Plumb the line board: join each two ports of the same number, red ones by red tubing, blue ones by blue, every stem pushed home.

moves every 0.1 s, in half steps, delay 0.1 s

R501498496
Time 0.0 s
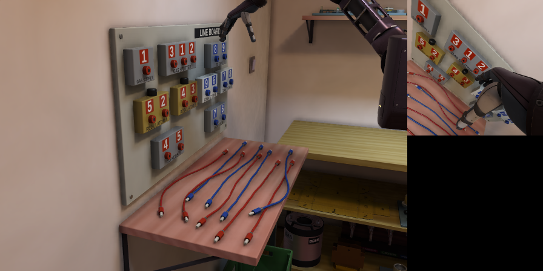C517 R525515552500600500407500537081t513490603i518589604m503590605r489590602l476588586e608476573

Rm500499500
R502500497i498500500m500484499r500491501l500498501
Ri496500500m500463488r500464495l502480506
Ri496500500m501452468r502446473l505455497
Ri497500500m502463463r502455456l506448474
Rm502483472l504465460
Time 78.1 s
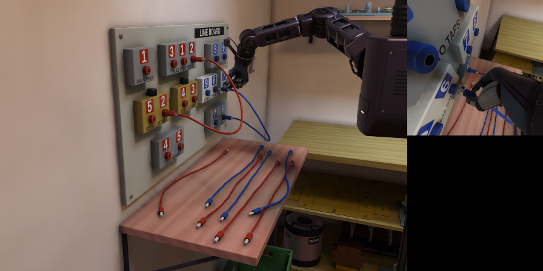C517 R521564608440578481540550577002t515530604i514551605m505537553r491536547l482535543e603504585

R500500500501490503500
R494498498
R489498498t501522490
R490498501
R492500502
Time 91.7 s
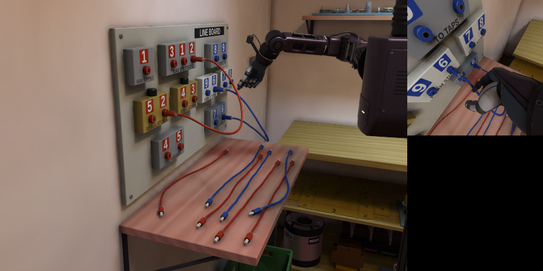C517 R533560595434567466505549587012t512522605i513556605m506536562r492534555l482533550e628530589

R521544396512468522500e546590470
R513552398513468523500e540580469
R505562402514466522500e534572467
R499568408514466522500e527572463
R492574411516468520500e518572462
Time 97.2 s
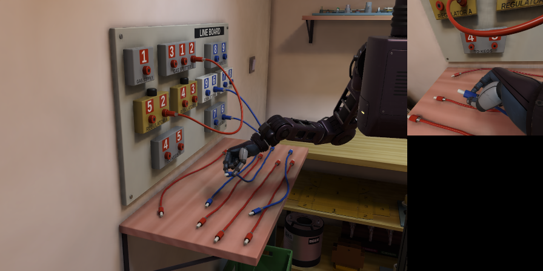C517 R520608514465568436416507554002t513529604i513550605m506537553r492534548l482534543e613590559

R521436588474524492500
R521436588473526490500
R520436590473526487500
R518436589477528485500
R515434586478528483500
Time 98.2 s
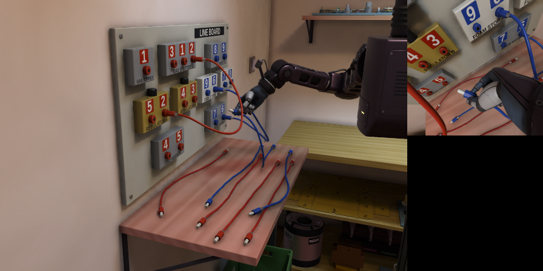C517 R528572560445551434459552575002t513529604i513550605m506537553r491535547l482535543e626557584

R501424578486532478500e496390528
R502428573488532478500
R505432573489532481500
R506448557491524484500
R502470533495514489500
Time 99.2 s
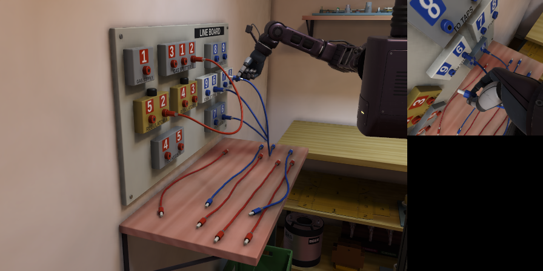C517 R530550586436556448500568573002t513529604i513550605m506537553r491535547l482535543e622533590

R502486516499508494500e501474503
R502486516498508496500
R503486514498506496500
R503486514498506496500t504523490r500501500
R503486514498508496500
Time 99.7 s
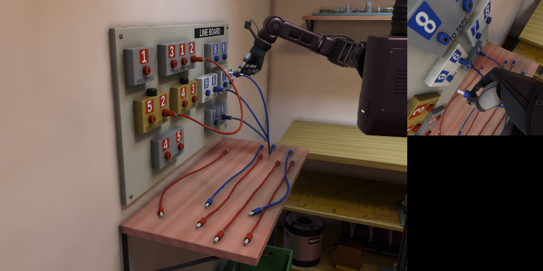C517 R530546591435558450507570572002t513529604i513550605m506537553r491535547l482535543e621529590

R501488513498508496500
R501488513499506494500
R500490514499506494500e497480498
R502488516501506496500e497480498
R503488514501506496500e498480496
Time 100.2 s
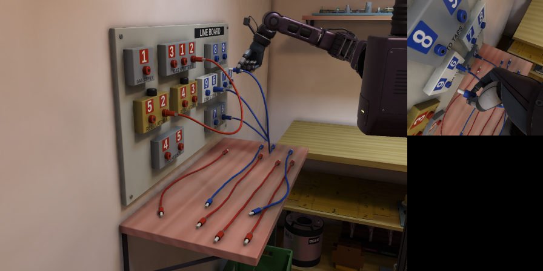C517 R530544595434559453514571569002t513529604i513550605m506537553r491536547l482535543e620523590

R503486514498506496500e501472496
R503486514498506496500e501466496
R503488514501506496500e498468496
R503488514501506496500e495476497
R498486521499510494500e488476497
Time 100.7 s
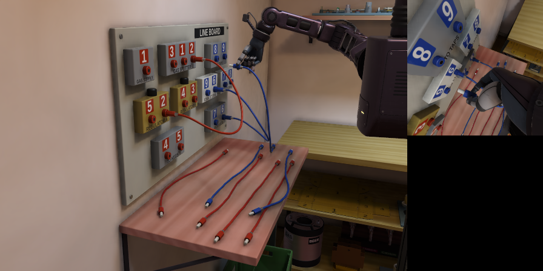C517 R531541599434561456520570568002t513529604i513550605m506537553r491536547l482535543e620516589

R483476539497518491500e465454491
R470470557496524485500e437434482
R461476548496520488500
R461488529498512492500
R476496511499506497500
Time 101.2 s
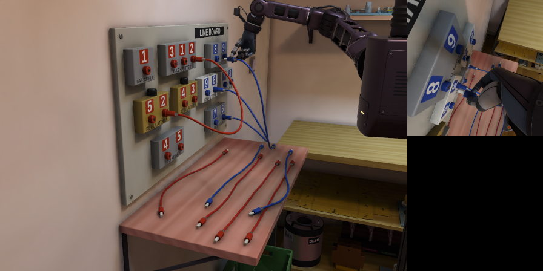C517 R525536611434565464536570561002t513529604i513550605m506537553r491536547l482535543e609504586

hold
hold
R504498498
hold
R499500497502496501500
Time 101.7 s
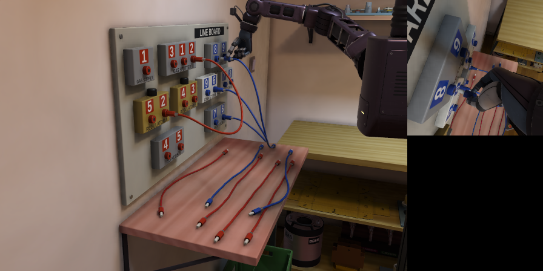C517 R523535612433566465537570561002t513529604i513550605m506537553r491536547l482535543e605502585

R496500499501486503500
R494500501501482503500
R493500503
R492498502502496501500
R490498501
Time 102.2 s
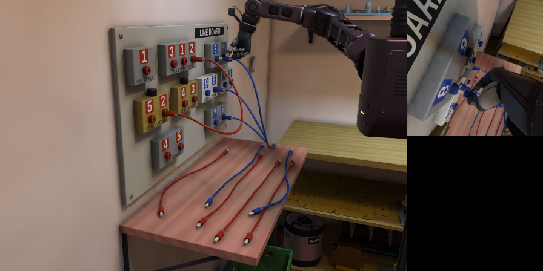C517 R522536613436565459531570564002t513529604i513550605m506537553r491536547l482535543e604503585

R491498499
hold
hold
hold
R496498499499504497500
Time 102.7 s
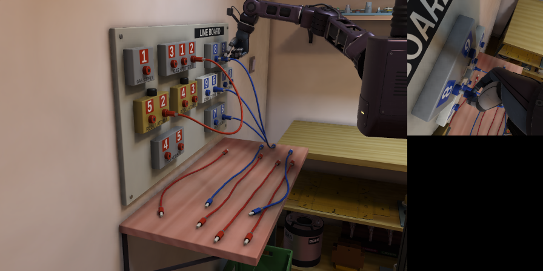C517 R520536613436565459530570565002t513529604i513550605m506537553r491536547l482535543e602503584

R490498501497506493500
R484500502497508493500
R483502503497508493500
hold
R491500499
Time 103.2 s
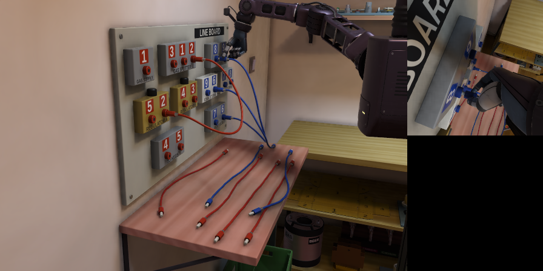C517 R519536614437567461537570561002t511529604i513550605m506537553r491536547l482535543e597501583

hold
R494500498t508523490
hold
hold
R497500498503494507500t504513496i502487495
R501498496505488511500t500501500i500499500
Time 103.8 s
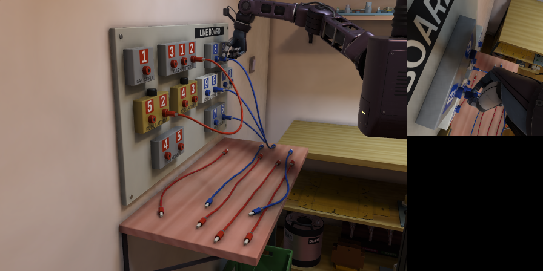C517 R519536614437567461537570561002t511529604i513550605m506537553r491536547l482535543e596501582

Rt499498500i500502500
R501498496502496504500t499498500i500502500
R507500493e512496503
R515500488
R523502487
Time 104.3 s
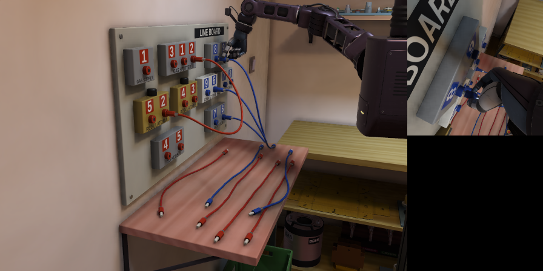C517 R519536614436565459530570565006t511527604i513554605m506537553r491536547l482535543e600502584

R526502486
R518500491
Rt501498500m500500502r500500501l500499503
R501500496m500499506r500498505
Rt502498500m500499504r500499504l501498505
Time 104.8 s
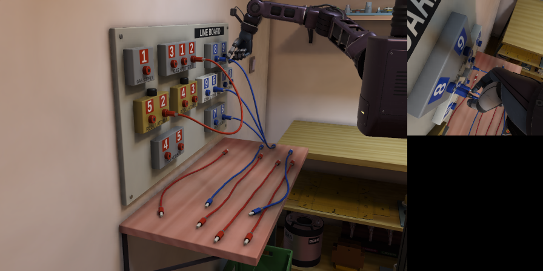C517 R523536612436565459530570565006t511526604i513553605m506537553r491536547l482535543e606503585

Rt501504500i500496500m499500507r500498507l501498506
R501500496
R498500496i500496500
Rt501504500i501495500m500500502r500500501
Rt500503500
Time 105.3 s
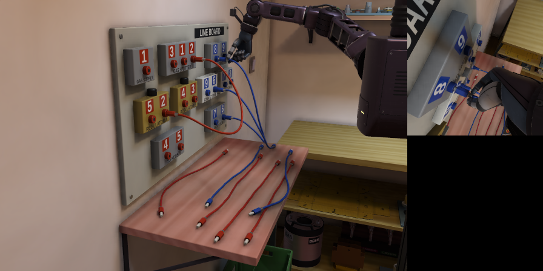C517 R523536611436565459530570565002t512529604i513550605m505537562r492533555l482532550e606503585

Rt500503500i500495500
R498498499t500504500i500494499
R487500501t500505500i501494499
R477502502t500506500i501493499
R471504505t502507500
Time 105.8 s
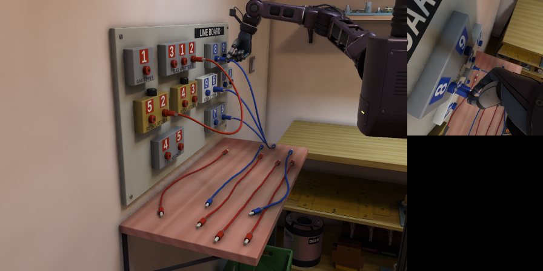C517 R522537612436565459530570565000t511531605i513547606m505537563r492534555l482532550e604503585

R468506505t502508500i501492498
Rt503509499i501493498
Rt505516494i503483494m500500499r500500499l500501499
R472506503t507527489i506472487m500500497r500500497l500500498
Rt508533485i507465482l501500498
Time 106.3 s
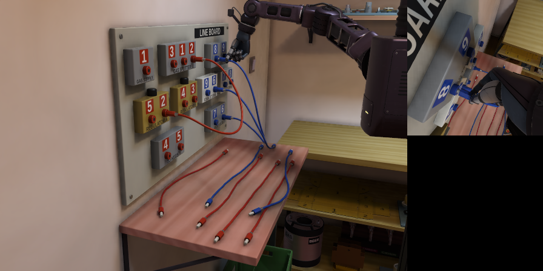C517 R521537613436565459530570564000t507533606i513548607m505537562r492534555l482532550e600502584

Rm500500497l501500498
Rm500500497r500500498l501500498
R484498494t512528487i506469483m500500498
R494494491t511517494i504480491m500499500r500500499l501500500
R501492491t509499499i501497497m500499503r500500502l500500501
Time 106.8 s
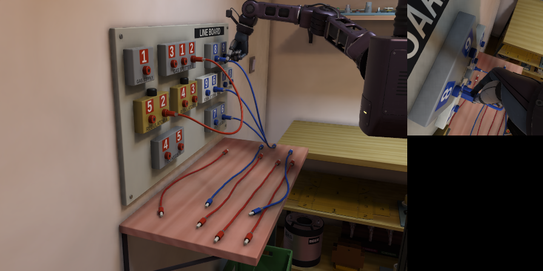C517 R520537613436566459531570564000t504537604i513546606m505537558r492533552l483533547e599502584

Rt508488500i499507499r500501503l500500503
R500494493t508487500m500500503
R504496493t509487501i499507499r500500502
R509496494t509488501i499503500l500500501
R513494492t508488501i500501500
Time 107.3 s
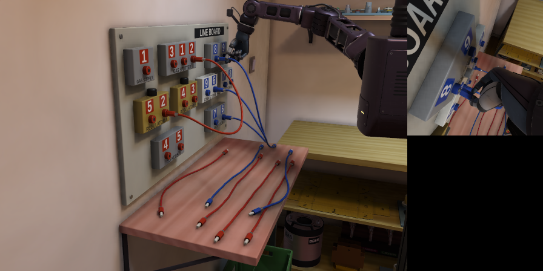C517 R521537612436565459530570565002t509530603i513553605m505536562r492534555l482533550e602503585

R514492490t507489501
Rt504494501
R505500496t498503501
Rt496505501
Rt496506500
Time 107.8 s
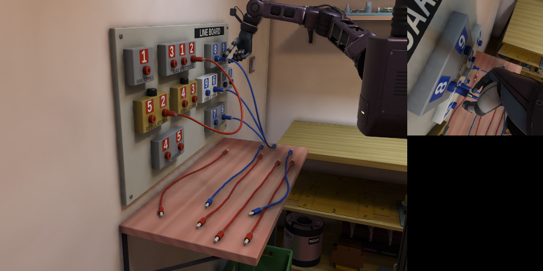C517 R523536611436565459530570565014t517519604i513554605m505536562r492534555l482532550e606504586

hold
Rt499505500i500496500
Rt500505500
R499500497i500495500
Rt500505500i501495500
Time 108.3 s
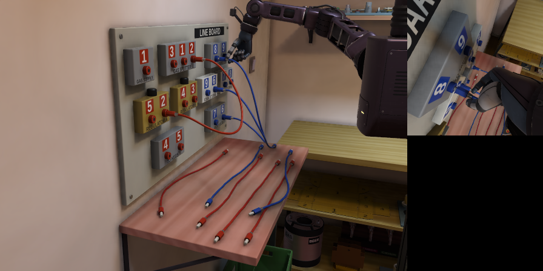C517 R523536611436565459530570565005t513527605i513552605m505536562r492534555l482532550e606504586

Rt500505500i501495500
R501498498t500505500i501495500
Rt500506500i500495500
Rt500507499i501494499
Rt500508499i501493498
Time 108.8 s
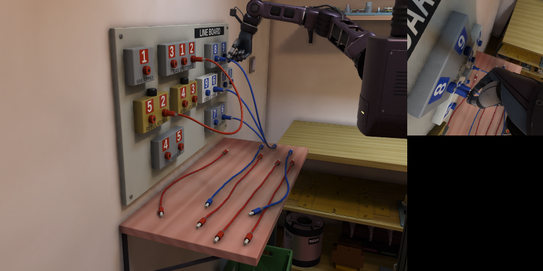C517 R523536612436565459530570565000t513530605i514547606m505536562r492534555l482532550e606504586

R497500498i501496499
R488502499t501515495i502487495m500500499l500500499
R478504504t503525489i505475489m500500497r500500498l500500498
R471506507t504534482i507466481l501500498
R466508508m500500497r500500497l501500498
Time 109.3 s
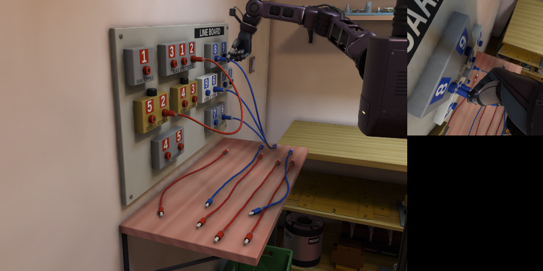C517 R522536612436565459530570565000t511533605i513547606m505536561r492534555l482532550e603503585

R470508506t508530484i507469482m500500497l501500498
R470506506r500500498
Rm500500497r500500498l500500498
Rr500500498l500500498
Rm500500497r500500498
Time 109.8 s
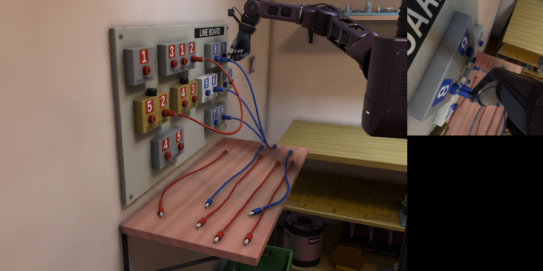C517 R522536612436565459531570564000t508536604i514544606m505536557r492533551l483533547e599503584

R468506505r500500498l500501498
R463504505r500501498
Rm500501498
R463504505501500503500l500501499
Rr499501499
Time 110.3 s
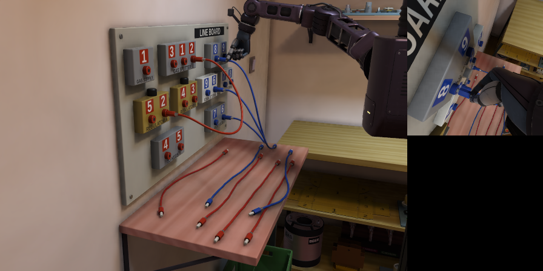C517 R522536612437566459531570564000t508536604i514544606m505537554r492534549l482533544e598503584

hold
Rl500501499
R462502503r500501499
hold
R460500502r500501499
hold
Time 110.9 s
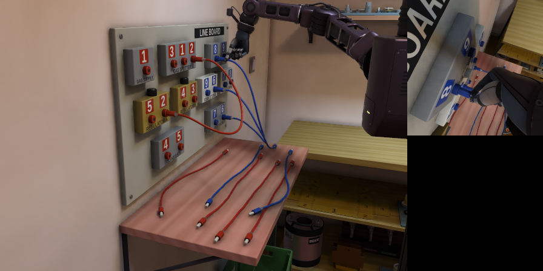C517 R520536613437565459531570564000t508536604i514544606m505537553r492536547l482535543e597502583

hold
hold
R479504498
R489502498e526496505
R499500494
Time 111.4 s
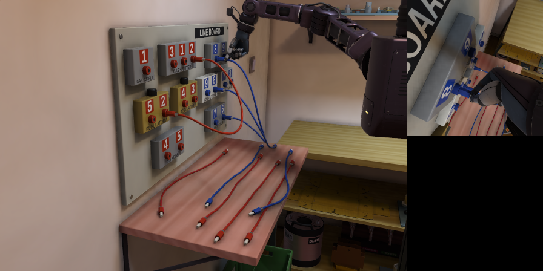C517 R520536612436565459531570564000t508536604i514544606m505537553r491536547l482535543e598502584

R506500492
R506498492
hold
hold
hold
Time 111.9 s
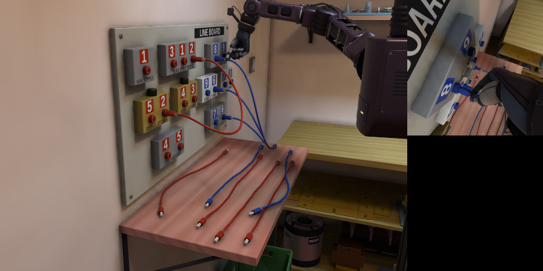C517 R521536612436565459530570564000t508536604i514544606m505537553r491536547l482535543e603502585

Rt508528486i506472484
Rt506516493i503483492m500500503r500499502l500500502
Rt505498499i500501498m500498506r500498505l501498504
Rt504489500i498510499m500498507r500498508l500499505
Rt505489500i498512499m500499507l500499503
Rt503489501i498513501m500500502
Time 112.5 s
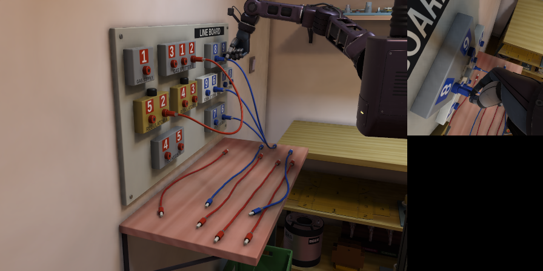C517 R521536612436565459530570564000t510533604i514544604m505536558r492534551l482534546e603502585

Rt501496501i498513502m500500502l500500501
R508502498t500499500i498513502m500501501r500500501
Rt499501500i497514503l500500501
Ri497514503m500501501l500500501
Ri497515503
Ri497515503
Ri496515503l501500501
R509504501i496516503
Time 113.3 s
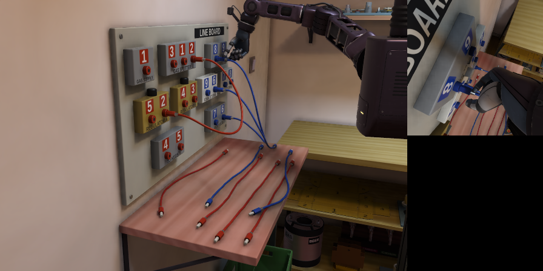C517 R520535611435564459529570565006t512525605i514550604m505537562r492534556l481534549e603502585

R508502506i496516502
R507498507i498510501l500499501
R502490504i501493499
R499490504i501489499
R498492503i501490499
